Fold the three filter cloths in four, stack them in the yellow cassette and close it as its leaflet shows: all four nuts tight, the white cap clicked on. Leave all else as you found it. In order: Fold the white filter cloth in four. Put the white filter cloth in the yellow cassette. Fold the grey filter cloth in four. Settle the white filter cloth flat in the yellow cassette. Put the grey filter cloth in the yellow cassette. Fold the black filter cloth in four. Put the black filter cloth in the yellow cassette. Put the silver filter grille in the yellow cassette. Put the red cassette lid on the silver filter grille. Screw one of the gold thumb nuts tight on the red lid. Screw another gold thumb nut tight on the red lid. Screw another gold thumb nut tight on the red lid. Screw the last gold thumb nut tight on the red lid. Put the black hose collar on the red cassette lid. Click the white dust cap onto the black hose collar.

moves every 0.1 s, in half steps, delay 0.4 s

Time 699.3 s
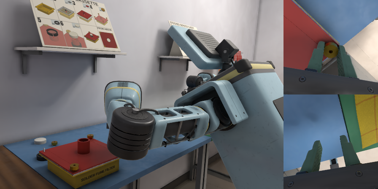C509 R574585569500600500573500568035e640537609 L486586452500600500595500468025e495544376

L500500500499582499500
L500500500500580500500
L501500499500580500500
L501500499499580499500
L501500499499580499500
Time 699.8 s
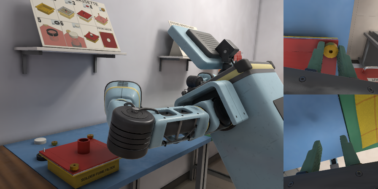C509 R574585569500600500573500568035e640537609 L486586452500600500548500412025e495543376

L500500500500580500500
L500500500500582500500
L500500500499582499500
L499500499499580499500
L499500499500580500500
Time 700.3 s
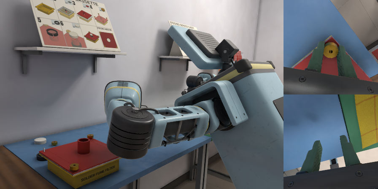C509 R574585569500600500573500568035e640537609 L486586452500600500476500403025e495543376

L499500499500562500500
L500500500500532500500
hold
hold
hold
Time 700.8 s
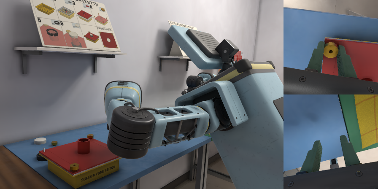C509 R574585569500600500573500568035e640537609 L486586452500600500419500442025e495543376

L500500500500500500514
hold
hold
hold
hold
hold
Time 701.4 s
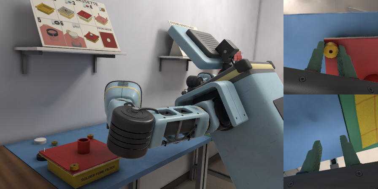C509 R574585569500600500573500568035e640537609 L486586452500600500416500445038e495543376

L500500500500478500500
L500500500500438500500
L500500500500410500500
L500500500500400500500
L500500500500398500500
L500500500499398501500
L500500500499400501500
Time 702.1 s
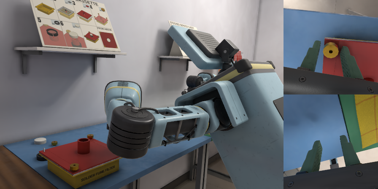C509 R574585569500600500573500568035e640537609 L486586452500600500436500423039e495543376

L500500500501398501500
L501500499501398501500
L500500497500400500500
L500500500500400500500
L500500500500398500500
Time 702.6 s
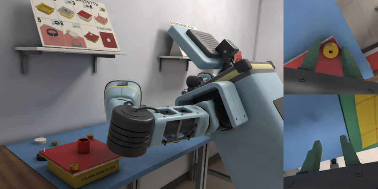C509 R574585569500600500573500568035e640537609 L486586452500600499524499403039e495543376

L500500500500400500500
L499500501500400500500
L499500501500400500500
L500500500500398500500
L500500500500400500500
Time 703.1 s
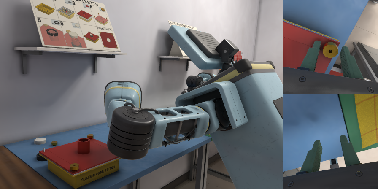C509 R574585569500600500573500568035e640537609 L486586451500600500592500462039e495544376

L500500500500428500500
L500500500500468500500
hold
hold
hold
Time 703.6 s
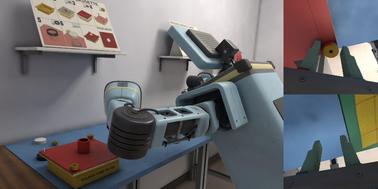C509 R574585569500600500573500568035e640537609 L485586452501600500587499549039e495543376

L500500500500500500496
hold
L501500501500500500496
hold
L500500500500502500496
hold
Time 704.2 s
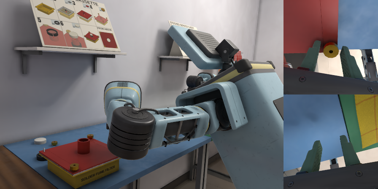C509 R574585569500600500573500568035e640537609 L485586452501600500583499555035e495544376

L500500500500500500496
hold
L500500500500500500496
hold
hold
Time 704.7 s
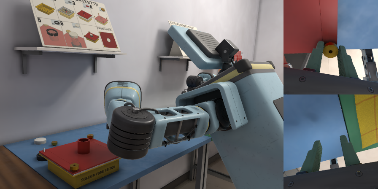C509 R574585569500600500573500568035e640537609 L486586452501600500584499555025e495543376

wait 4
L500500500500510500500
L500500500500540500500
L500500500500566500500
L501500499500578500500
L501500499500580500500
L501500499500582500500
L500500500500580500500
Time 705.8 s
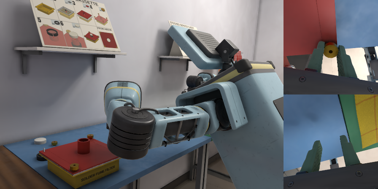C509 R574585569500600500573500568035e640537609 L486586452501600500593499538025e495543376

L500500500499580499500
L500500500500580500500
L500500500500580500500
L500500500499582499500
L500500500500580500500
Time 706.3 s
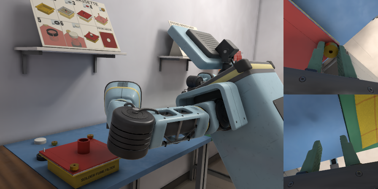C509 R574585569500600500573500568035e640537609 L486587452500600500594500465025e495543376

L500498500500580500500
L500498500499580499500
L500498500500580500500
L500498500500580500500
L500498500500580500500
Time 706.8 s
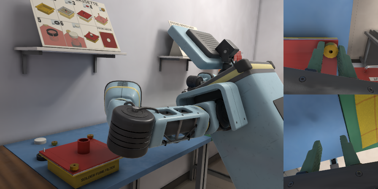C509 R574585569500600500573500568035e640537609 L486587452500600500545500411025e495543376

L500498500500582500500
L500498500500582500500
L500498500500580500500
L501498499499580499500
L501498499499570499500
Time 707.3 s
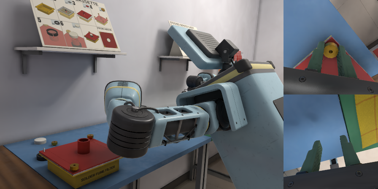C509 R574585569500600500573500568035e640537609 L486587452500600500472500404025e495543376

L500498500500542500500
L500498500500514500500
hold
hold
L500500500500500500514
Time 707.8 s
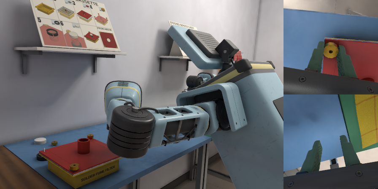C509 R574585569500600500573500568035e640537609 L486587452500600500418500443025e495543376

hold
hold
hold
hold
L500500500500488500500
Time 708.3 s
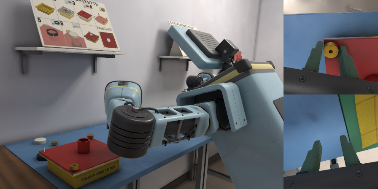C509 R574585569500600500573500568035e640537609 L486587452500600500416500445039e495543376

L500500500500450500500
L500500500500416500500
L500500500500402500500
L500500500500398500500
L501500499500398500500
L501500499499398501500
